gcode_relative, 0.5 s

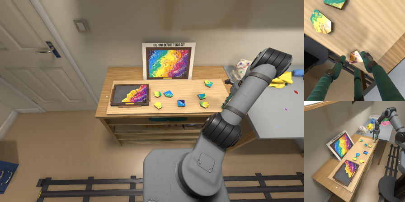R 491 -377 68, -1 0 -100, 98 -21 -1, 52. Base. Camera 12 167 813, 58 -2 -82, -3 -100 0

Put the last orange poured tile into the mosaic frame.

G91 G1 X0.7 Y-3.1 Z-22.4
